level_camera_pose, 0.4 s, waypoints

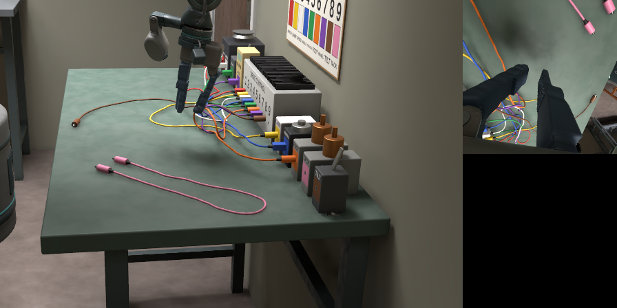R -85 424 1367, -15 99 1, -98 -15 12, 22. Base. Camera 520, 1 36 93, 100 -4 0
R479606592485599501402485512022 B500500500

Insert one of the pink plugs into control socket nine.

R465606580483598491412480456022 B500499500
